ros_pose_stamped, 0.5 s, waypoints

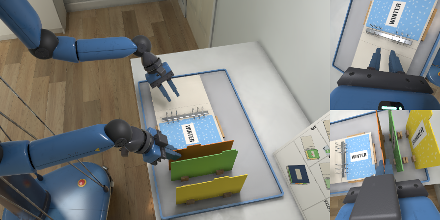R 595 -42 110, 68 15 -72, 21 -98 0, 5. L 579 234 78, 50 -31 -81, -84 -39 -37, 26. Camera 602 -488 888, -5 63 -78, 100 4 -3
right_pose: {position: {x: 0.5951, y: -0.0417, z: 0.1099}, orientation: {x: -0.922, y: -0.100, z: -0.372, w: 0.039}}
right_gripper: {position: 0.0055}
left_pose: {position: {x: 0.5793, y: 0.2344, z: 0.0784}, orientation: {x: -0.773, y: 0.553, z: -0.310, w: 0.020}}
left_gripper: {position: 0.0264}

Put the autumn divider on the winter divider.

right_pose: {position: {x: 0.5940, y: -0.0329, z: 0.1567}, orientation: {x: -0.923, y: -0.080, z: -0.365, w: 0.096}}
right_gripper: {position: 0.0000}
left_pose: {position: {x: 0.5793, y: 0.2343, z: 0.0784}, orientation: {x: -0.773, y: 0.553, z: -0.310, w: 0.021}}
